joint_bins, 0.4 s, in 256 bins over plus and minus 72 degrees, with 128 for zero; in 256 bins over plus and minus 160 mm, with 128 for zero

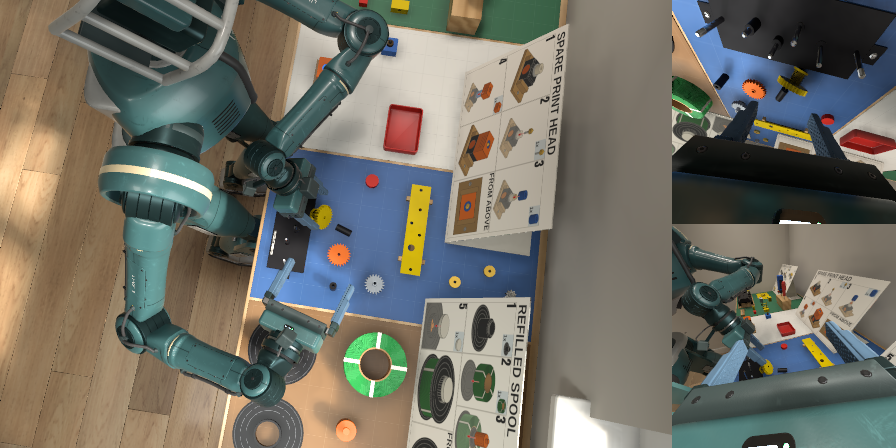R joints -13 40 38 114 127 -88 110, 334 -305 265, 29 95 -14, 95 -27 17, 110. L joints 75 -10 -102 110 -136 95 -61, 299 -137 99, 48 -14 -87, 7 99 -12, 70. Torso joints 372. Base. Camera 382 -445 1368, -3 22 -98, 99 16 1

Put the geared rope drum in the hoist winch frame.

128 128 128 128 128 128 128 255 134 125 120 128 124 122 114 162 128 128 128 128
